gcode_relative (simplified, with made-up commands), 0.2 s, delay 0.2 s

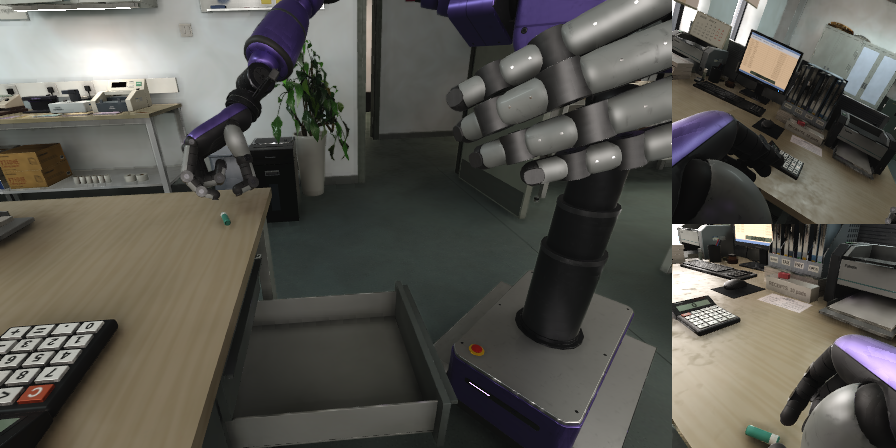R 840 -544 857, 13 50 -86, 98 -20 3, 13, tips 30 54 196, 30 110 198, 11 76 130, -17 70 116, -37 69 104. L 729 31 1095, 6 -87 -49, -100 -3 -7, 168, tips 26 18 216, 37 -182 218, 7 -183 219, -22 -184 213, -49 -181 180. Camera 1131 188 1141, -59 -68 -44, -75 66 -3

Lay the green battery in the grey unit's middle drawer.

T1 G91 G1 X6.2 Y5.8 Z-4.0 A0.1 B0.1 C-1.0 S12.5
